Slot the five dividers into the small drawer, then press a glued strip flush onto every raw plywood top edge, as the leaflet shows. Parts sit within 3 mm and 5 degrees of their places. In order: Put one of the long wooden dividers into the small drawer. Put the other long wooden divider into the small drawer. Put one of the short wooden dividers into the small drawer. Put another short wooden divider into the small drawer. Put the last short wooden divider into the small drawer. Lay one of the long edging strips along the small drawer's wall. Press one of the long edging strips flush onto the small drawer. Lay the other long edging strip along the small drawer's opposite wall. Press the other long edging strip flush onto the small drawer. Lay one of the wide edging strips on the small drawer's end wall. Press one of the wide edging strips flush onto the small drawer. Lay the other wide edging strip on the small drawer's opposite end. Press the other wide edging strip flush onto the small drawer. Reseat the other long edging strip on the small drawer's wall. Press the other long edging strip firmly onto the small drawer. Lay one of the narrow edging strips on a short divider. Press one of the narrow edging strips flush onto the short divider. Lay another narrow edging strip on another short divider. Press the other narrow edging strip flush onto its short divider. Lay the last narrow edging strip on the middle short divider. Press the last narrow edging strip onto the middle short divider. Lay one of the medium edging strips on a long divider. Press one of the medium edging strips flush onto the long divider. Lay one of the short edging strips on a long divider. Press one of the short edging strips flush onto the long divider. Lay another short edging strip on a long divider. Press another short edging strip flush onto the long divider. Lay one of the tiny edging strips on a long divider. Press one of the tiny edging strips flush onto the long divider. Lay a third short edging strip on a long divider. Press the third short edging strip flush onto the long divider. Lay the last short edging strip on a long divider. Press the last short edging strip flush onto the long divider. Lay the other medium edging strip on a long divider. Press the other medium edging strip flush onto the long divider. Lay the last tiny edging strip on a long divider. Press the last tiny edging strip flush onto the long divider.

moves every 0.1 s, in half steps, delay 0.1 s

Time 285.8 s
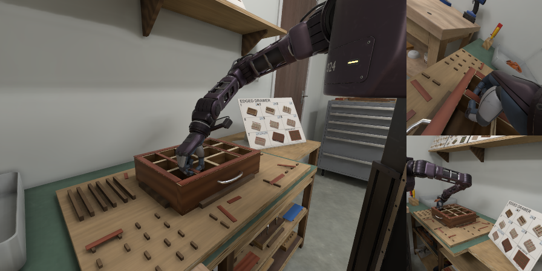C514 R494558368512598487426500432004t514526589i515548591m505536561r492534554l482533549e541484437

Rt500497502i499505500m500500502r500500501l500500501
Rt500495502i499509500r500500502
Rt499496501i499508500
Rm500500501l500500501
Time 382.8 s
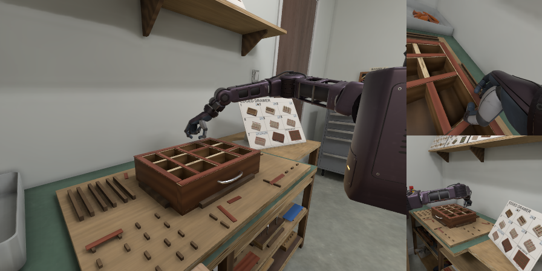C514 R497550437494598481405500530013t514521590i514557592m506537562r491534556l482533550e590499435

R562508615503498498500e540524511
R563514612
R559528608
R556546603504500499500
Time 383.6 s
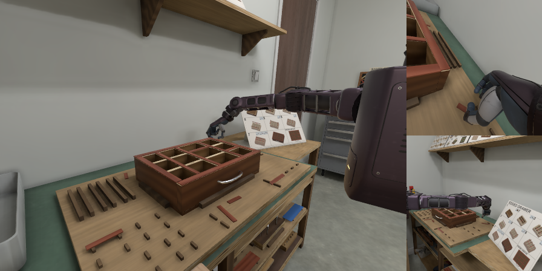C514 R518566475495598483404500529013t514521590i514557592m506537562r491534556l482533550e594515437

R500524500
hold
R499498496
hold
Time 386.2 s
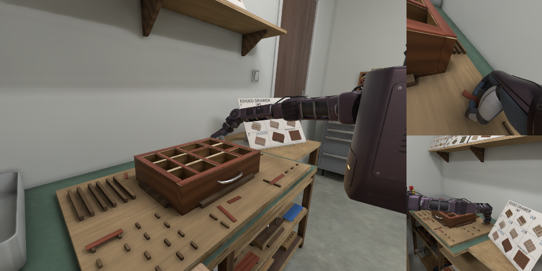C514 R518577475495598483404500527004t514526590i515549592m506537562r491534556l482533550e592520436

hold
Ri500495500
Rt500503499i500499499
Rt501506499i501497498m500500498r500500498l500500498
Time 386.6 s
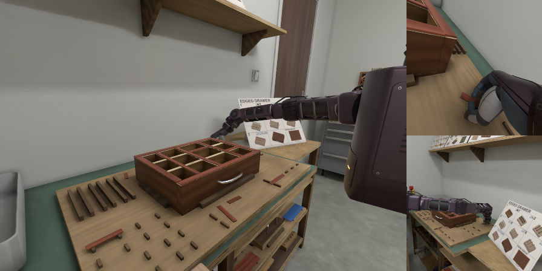C514 R518577475495598483404500527005t514523590i516544592m506537562r491534556l482533550e592520436

Rt501507498i501497497m500500497l501500498
R500492497i501494497r500500497
R500480497m500500497l501500498
R500468497m500500497r500500498e505478504
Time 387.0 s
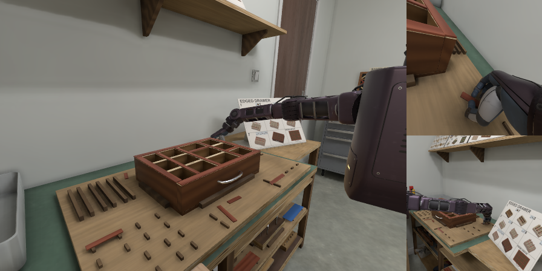C514 R518576475495598483404500527003t515525591i516545592m506537559r491533553l483533548e592519436

R500460497r500500498l500500498e505474504
R502466499m500500497r500500498l500500498
R502482499
Rm500500498r500500498l500501498
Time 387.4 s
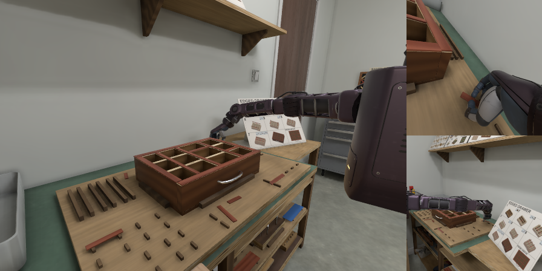C514 R518570476495598483404500527003t515525591i516545592m506537556r491533551l482533546e593515436

hold
Rm500501498r500501498
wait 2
R499478496
R500454490500502500500t500505497r500501499l500501499
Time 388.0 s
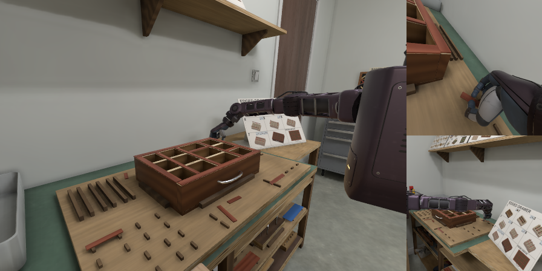C514 R518569476495598483404500527004t515525591i516545592m506538553r492534549l482534544e593515436

R499426471500510500500
R496416449500518500500
R490424414498532501500e556430502
R488446386498542501500
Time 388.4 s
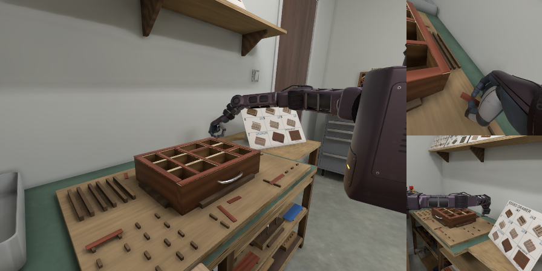C514 R518557471494598483406500533003t515525591i516545592m506538553r492535548l482535543e599508437

R488472366496548501500r500501499
R486488363494548502500
R487500374495544503500
R489506398497538502500
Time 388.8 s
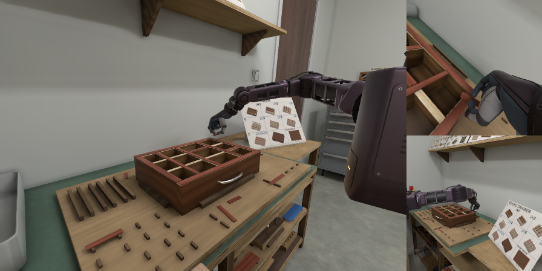C514 R514550444488598485422500563003t515525591i516545592m506538553r492536547l482535543e604495436

R492516430498528501500
R494522457498516501500
R499516481
R500506493
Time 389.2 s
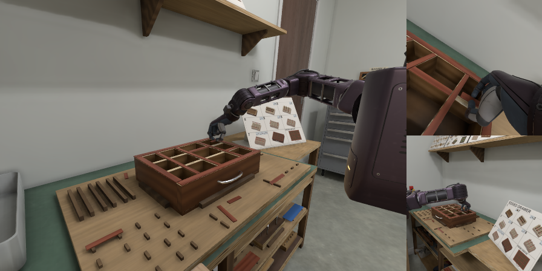C514 R513553432484598487433499575003t515525591i516545592m506538553r492536547l482535543e600496436

hold
hold
hold
R500500497497502502500
R500502497496502505500
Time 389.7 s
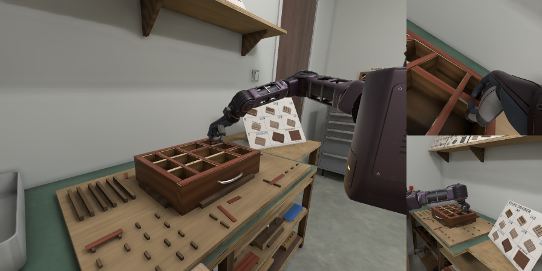C514 R513554431484598486434500575003t515525591i516545592m506538553r492536547l482535543e600496436

R502504499496502505500
R500506500
R499508498
R499508496
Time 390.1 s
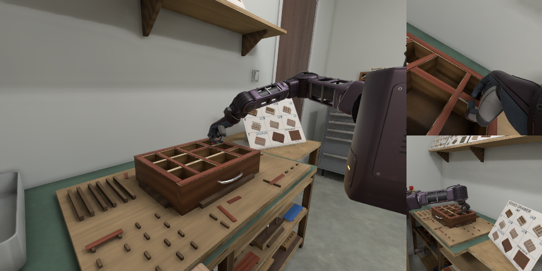C514 R513555431481597484435500576003t515525591i516545592m506538553r492536547l482535543e601497437

R500506497
R500506497
R500506497
R500508497
